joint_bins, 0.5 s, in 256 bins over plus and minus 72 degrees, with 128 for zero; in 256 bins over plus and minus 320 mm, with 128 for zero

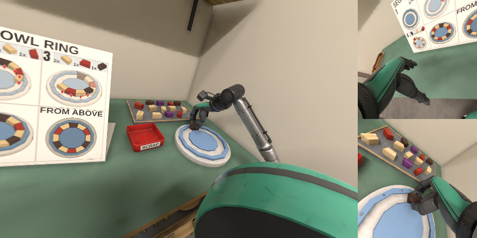R joints -23 57 75 125 64 -93 26, 383 -534 47, 0 0 -100, 87 -49 0, 22, tips 15 28 124, 24 64 125, 6 65 125, -10 42 56, -22 42 51. L joints 94 50 -40 137 72 -115 69, 433 148 124, 0 0 -100, -100 0 0, 96, tips 15 12 123, 21 -106 124, 4 -106 125, -13 -107 122, -28 -104 102. Torso joints 111. Base. Head -52 18. Camera 200 -74 314, 45 -75 -48, -75 -61 25

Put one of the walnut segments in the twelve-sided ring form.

131 133 131 125 132 123 127 76 128 123 129 128 131 128 128 131 129 128 127 128 128 128 128 128 128 128 128 128 128 128 255 128 128 128 128 128 128 128 128 128 128 128 128 128 128 128 128 128 128 128 128 128
